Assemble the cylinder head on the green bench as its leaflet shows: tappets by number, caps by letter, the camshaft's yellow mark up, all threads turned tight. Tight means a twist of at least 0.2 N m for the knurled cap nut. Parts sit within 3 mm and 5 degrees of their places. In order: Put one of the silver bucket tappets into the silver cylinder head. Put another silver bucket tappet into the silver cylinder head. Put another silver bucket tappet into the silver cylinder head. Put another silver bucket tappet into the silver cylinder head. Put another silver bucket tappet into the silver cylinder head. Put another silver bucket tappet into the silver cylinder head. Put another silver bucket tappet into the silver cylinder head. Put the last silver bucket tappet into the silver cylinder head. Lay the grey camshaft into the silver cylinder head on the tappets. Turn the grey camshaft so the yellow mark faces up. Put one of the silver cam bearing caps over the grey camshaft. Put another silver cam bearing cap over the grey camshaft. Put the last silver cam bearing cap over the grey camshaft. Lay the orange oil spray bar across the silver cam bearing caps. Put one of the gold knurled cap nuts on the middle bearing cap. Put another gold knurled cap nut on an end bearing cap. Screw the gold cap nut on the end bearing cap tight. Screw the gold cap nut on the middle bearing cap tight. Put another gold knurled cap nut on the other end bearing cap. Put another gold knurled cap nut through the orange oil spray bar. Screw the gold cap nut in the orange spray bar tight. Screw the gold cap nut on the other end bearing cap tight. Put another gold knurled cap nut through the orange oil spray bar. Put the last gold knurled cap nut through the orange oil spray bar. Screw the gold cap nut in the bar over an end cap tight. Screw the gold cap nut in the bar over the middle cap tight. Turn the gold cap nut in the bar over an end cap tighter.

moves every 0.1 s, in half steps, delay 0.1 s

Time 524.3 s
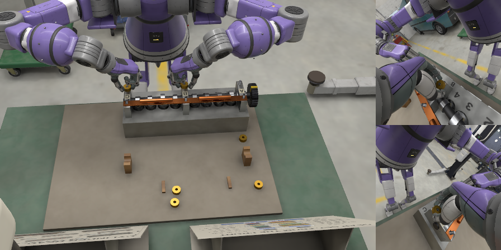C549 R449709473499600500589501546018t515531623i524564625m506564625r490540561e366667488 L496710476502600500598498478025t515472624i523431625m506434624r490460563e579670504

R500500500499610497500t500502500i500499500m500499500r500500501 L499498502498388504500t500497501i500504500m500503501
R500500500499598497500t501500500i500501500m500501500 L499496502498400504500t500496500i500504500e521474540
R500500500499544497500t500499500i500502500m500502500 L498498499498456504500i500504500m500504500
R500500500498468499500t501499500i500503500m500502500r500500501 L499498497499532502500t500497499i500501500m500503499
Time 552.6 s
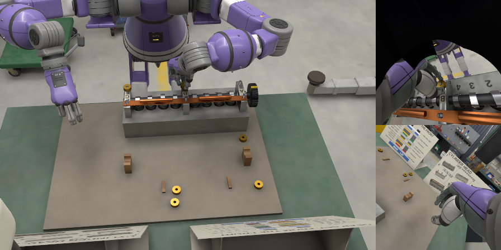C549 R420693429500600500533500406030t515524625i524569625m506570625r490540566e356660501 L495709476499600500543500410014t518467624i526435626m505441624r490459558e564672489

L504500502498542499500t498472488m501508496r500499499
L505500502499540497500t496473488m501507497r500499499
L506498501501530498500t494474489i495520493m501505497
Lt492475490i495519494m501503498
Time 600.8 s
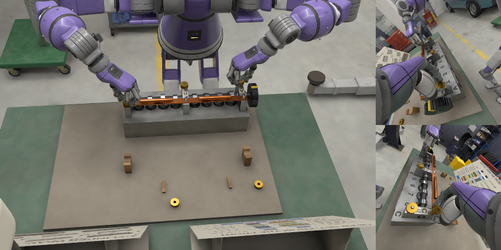C549 R451708457499600501597501477024t514528624i524566625m506567625r490540561e385666519 L543709481500600500600500508019t516470624i524436626m506435625r490460565e626666524

R502500498500382500500t501499500m500501500r500500501e553474408 L500500498500618500500t499491498r500500497
R502500498500382500500t501499500i500501500r500500503 L500500498502618500500
R502500498500382500500t501498500r500500504e564480416 L500500498500616500500r500500497e427490414
R502500500500384502500e568480424 L498500498500616498500t500496499i499504499m500502499r500500499
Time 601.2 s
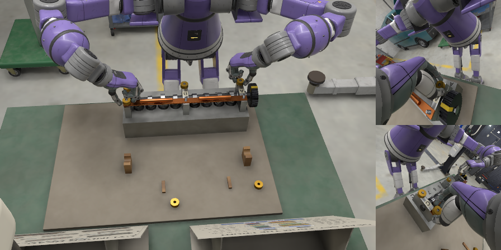C549 R451708456500600500583500556027t514526624i524568625m506568625r490540562e395661502 L543709480499600500574501432018t515469624i524436626m506436625r490460561e615668506

R502500500500384502500r500500502 L498500500500616498500t501500500i500501500m500501500r500500502e424486432
R500500500500382502500t500504500i500495500m500496500e560480448 L500500500500568498500t500501500i500499500m500499500r500500502
R500500498498384502500e555472460 L502500500500478498500t500502500i500498500m500498500
R502500500498432504500i500495500m500496500 L504500500500410500500t500502500i500498500m500498500
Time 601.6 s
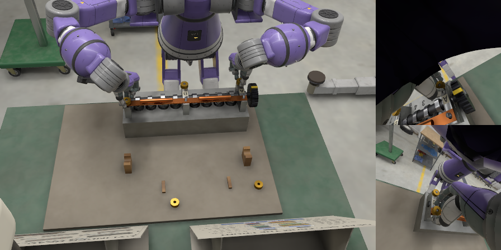C549 R451708456501600500515500599027t515525624i524567625m506568625r490540566e408658489 L542709480500600501511501401020t516470624i525435626m506435625r490460561e602666493

R502496500498522504500t500503500i500496500m500496500e496486508 L504498502498386500500t500503500i500497500m500497500
R496500500500588502500t500501500i500499499 L500500502498382500500m500497500
R494500500500612500500t501503500i499497499m500500499e449506544 L498500500500384500500e569496588
R496502500500618500500t502507498i499496498m500498498r500500498 L500500500500380502500i500498500m500500499r500500501
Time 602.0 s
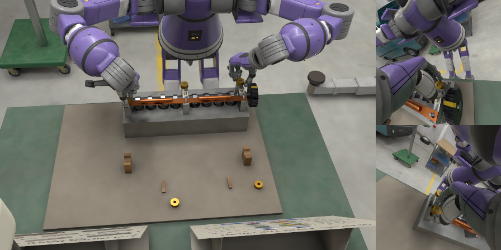C549 R451708456500600499513501599020t514528624i524564626m506563625r490540566e409655489 L543709480501600500573499431027t516473624i525432626m506431625r490460562e615667505

R498500500500620502500t502511497i499494499m500495498r500500497e434510570 L502498502500380502500t500501500i499499499m500501500r500500503
R500500502500594500500i499495499 L500498504500406504500t500502500
R500498500500546498500i499495499m500494499r500500497 L498498502498454504500r500500502
Rr500500497 L498500498500486502500r500500501
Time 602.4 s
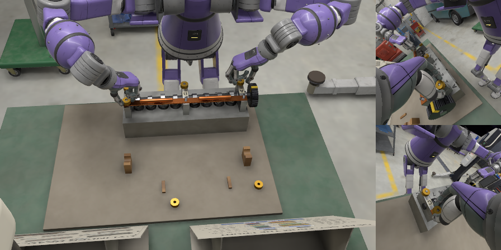C549 R451708457499600500579501561018t515530624i524562625m506564625r490540563e397657500 L543709481500600500600500503028t515474624i524431625m506431625r490460564e625666522

R500500498500502500500m500495498 Li500501500r500500501
Rt501506498i499497499m500496498r500500497 Lr500500501
Lr500500501
R500500500500522500500t501506499r500501497 L500500500498478500500t500496500i500505500m500505500
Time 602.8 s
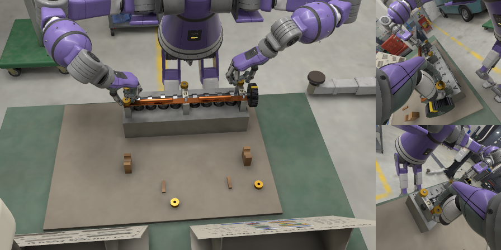C549 R451708456500600500583500556018t515530624i524562625m506564625r490540560e396658502 L543709481499600500600501509029t515475624i524431625m506431625r490460565e626666524

R500500500500560502500 L500502500500440498500
R498500502498588502500 L500500504500436500500i500505500m500505500
R498500502498598500500t501508498i499496499r500501499 L500498502500498500500t500497500i500499500m500504500
R500500500500602498500t501507498 L500500500500564500500t500499501i500499500m500501500
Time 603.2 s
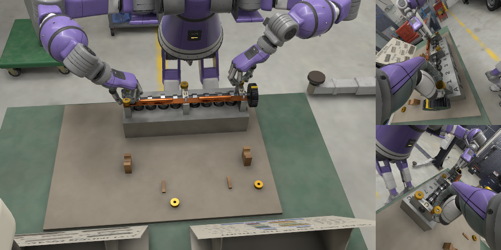C549 R451708457499600500597501524019t515530624i524563625m507564625r490541557e391660509 L543709481500600500592500538022t515471624i524435626m506435626r490460566e628666528

R500500500500604498500t501502500i500499500m500498500 L500502498500598500500t500498499i499504499m500503498
R500500500498604500500t501499500i500501500m500500499r500499501 L500500498500604500500t500494498i499507499m500505498r500500498
R498500500498542500500t500498500i500501500m500501500 L500500500500606500500t501490497i499508498m500506498r500500497
R498500500500460500500t500498500i500502500m500502500e507504478 L500500500500608500500m500506498e446500418
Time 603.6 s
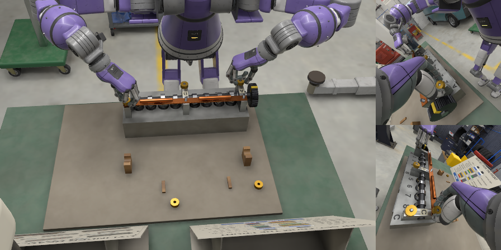C549 R451708457499600501588501452020t515529624i524564626m507565625r490542557e384666523 L543709480500600500598500482020t515470624i524434626m506436625r490460565e623668518

R500500498502404500500t500497500i500502500m500502500 L500500498502612500500r500500497
R502502500502386498500i500502500m500502500 L500500498500614498500t502492498i499505499r500500497
R502500500500384498500i500501499e543476415 L500500500500616498500t500496499i500503499m500503499r500500499e424498422
R502500500500384500500i500502500r500500501 L500500500500614498500t499500500i500501500m500499500r500500502e428490436
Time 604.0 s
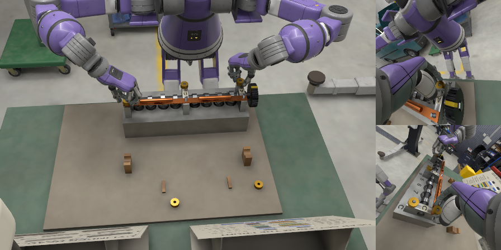C549 R451708456499600501600501500026t515526624i524567626m507568625r490541557e387665514 L542709480499600500556501417018t515469624i524435626m506437625r490460561e611669501

R502498498500382500500t500499500r500499504 L502500500500560500500t499501500i500499500e459474469
R502500498500382500500r500499506 L502500500500472500500t500502500i500498500m500498500
R504500500500382502500r500499506 L504500500498406500500t500502500i500498500m500498500
R504500500500384502500i500498500r500500505e564490436 L504500502500386500500t500503500i500498500m500497500
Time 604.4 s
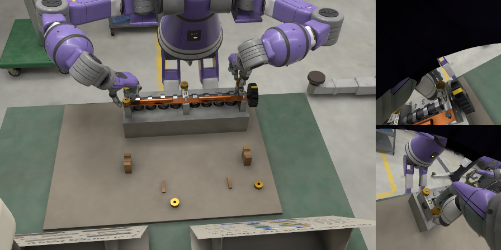C549 R451708456501600500568500573028t515525624i524569626m507568625r490540561e399661497 L542709480500600500523500403022t515471624i524433626m506435626r490460563e604665495

R502500500500382502500t500504500i500494500m500495500e563468450 L502500500500380500500t500502500
R500500500500382502500e561444464 L500500500500378500500t500501500
R500498500500440504500i500495499m500495500e538446487 L500498502500380502500t500501500m500499500r500500501
R498498500498530504500t500503500i499499499m500497500 L502498504500380502500i500502500m500501500r500500503
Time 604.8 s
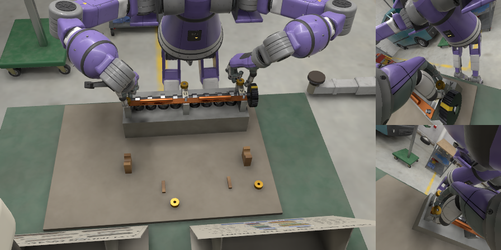C549 R451708456501600500492500600022t515528624i524565626m507565625r490540566e411656487 L543709480501600500586499449027t514473624i524432626m506432626r490460563e618666510

R496500500498590502500t500502499i499497499m500499499e465500529 L500498502500386502500t501497501i500507500m500506500
R496502500500606500500t501506499i499495499m499498499r500501498 L496500502498390502500i500504500
R498500500500602500500t502510498i499493499m499495498r500500497e449504548 L498498502498426504500t501496500i499501499m500506499
R498500500500600500500t503511497r500500497 L500498500498502504500t501499499i499504499m500502499
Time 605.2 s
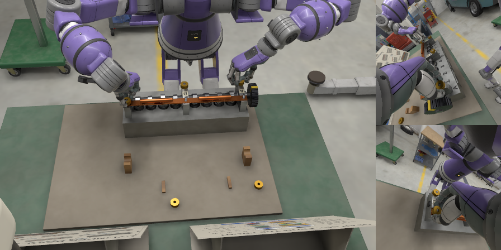C549 R451708456500600500534500594020t514528624i524563625m506564625r490540566e407654491 L543709481501600500596499528021t515471625i525435626m506435626r490460566e627666526

R498500500500602500500t503511497i499493498m500494498r500500497e438526564 L502500498500568500500t501494498i499506499m500504498r500500498
R498500500500608500500r500500497 L500500498500602500500t501491497i499509498m500506497r500500497
R498500500500612500500r500500497 L500500498500612500500m500506497
R498500502498616500500r500500497 L500500500500618500500t500492498r500500497
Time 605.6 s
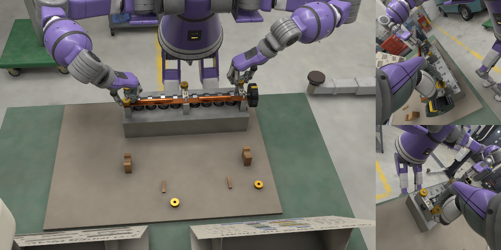C549 R451708456499600500588501547018t515530624i524563626m506563625r490540561e395658504 L543709480500600500600500499019t516469624i524435626m506436626r490460564e625666522

R498500502498616500500t501508499i499495499m500496499 L500500500500616500500r500500497
R498500502498614500500t500503500i500498500m500498500r500500501 L500500498500614500500t500492498
R498500504498602500500t500499500i500501500m500501500 L500500498500606500500t500493498i499507498m500505498r500500498e430498422
R500500502498536498500t500498500e489524520 L500500500500606498500t500497499i500503499m500502499r500499500
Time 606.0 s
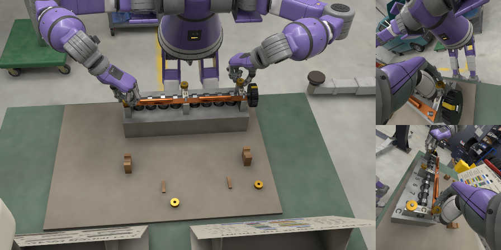C549 R451708456499600501595501467019t514530624i524564626m506564626r490540559e385664521 L543709480499600500566501425018t515469624i524436626m506436625r490460561e614669503

R500502500500454498500t501498499i500501499m500501499 L500498500500604498500t500501500i500499500m500499500r500500501e432488442
R500504498500402500500t500497499i500502499m500501499 L500500498500548498500i500498500e469476477
R500500498500384500500t500497500i500503500m500502500 L502500498500462498500t500501500i500497500m500498500
R502498500500380500500t500498500i499503500m500502500 L504500502498400500500t500502500i500498500m500498500
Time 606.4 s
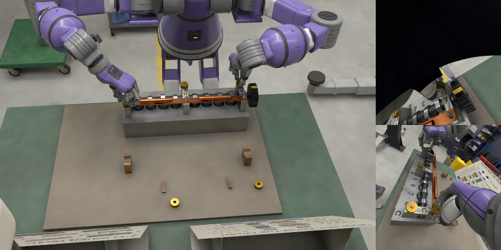C549 R450708456500600501598501479023t514527624i525566625m506566625r490540561e385665519 L542709480500600501511501401021t515471624i524434626m506435625r490460561e602666493

R504498500500382500500 L504500502500382500500t500503500i500498500m500497500
R502500498500382500500i500502500m500501500r500500502 L502500500500380500500t500502500
R500502498500382500500i500501500r500500504e566478418 L500500500500380502500e571500592
R502502500500382502500t501499501r500500504 L500498502498380502500t500501500i499499500r500500502
